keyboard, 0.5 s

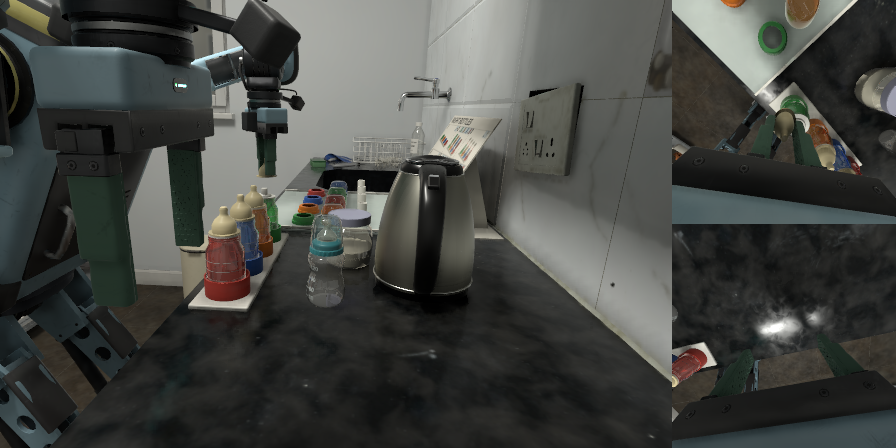R -116 96 256, 0 100 1, -7 1 -100, 89. L -141 124 846, 1 100 0, 54 -1 -84, 25. Base. Camera 276, 1 27 96, 100 -3 0

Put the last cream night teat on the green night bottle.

L> a1 r5 s29 x5
